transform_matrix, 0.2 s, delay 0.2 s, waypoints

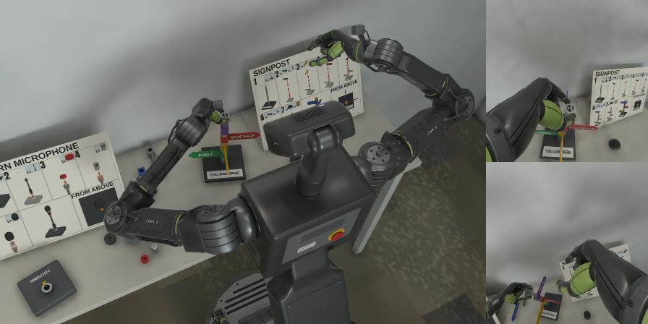R 381 -222 499, 33 70 -64, 90 -43 0, 26, tips 15 18 124, 15 76 126, 6 43 74, -10 40 66, -21 39 60. L 450 14 274, 1 -71 -70, -100 0 -1, 11, tips 16 -28 124, 15 -64 126, 7 -44 67, -10 -41 60, -22 -40 54. Base. Camera -491 480 1590, 48 -28 -83, -44 -90 5
right matrix: 0.272 0.905 0.328 0.381 0.576 -0.426 0.697 -0.222 0.771 -0.001 -0.637 0.499; gripper: 0.026; thumb: 0.015 0.018 0.124; index: 0.015 0.076 0.126; middle: 0.006 0.043 0.074; ring: -0.010 0.040 0.066; little: -0.021 0.039 0.060
left matrix: -0.008 -1.000 0.007 0.450 -0.702 0.000 -0.712 0.014 0.712 -0.011 -0.702 0.274; gripper: 0.011; thumb: 0.016 -0.028 0.124; index: 0.015 -0.064 0.126; middle: 0.007 -0.044 0.067; ring: -0.010 -0.041 0.060; little: -0.022 -0.040 0.054
base: 0.000 0.000 0.000

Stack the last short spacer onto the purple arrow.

right matrix: 0.265 0.911 0.317 0.382 0.582 -0.413 0.701 -0.222 0.769 -0.001 -0.639 0.498; gripper: 0.027
left matrix: -0.014 -1.000 -0.003 0.450 -0.700 0.012 -0.714 0.014 0.714 -0.008 -0.700 0.236; gripper: 0.000; thumb: 0.016 -0.032 0.123; index: 0.015 -0.058 0.124; ring: -0.010 -0.041 0.059
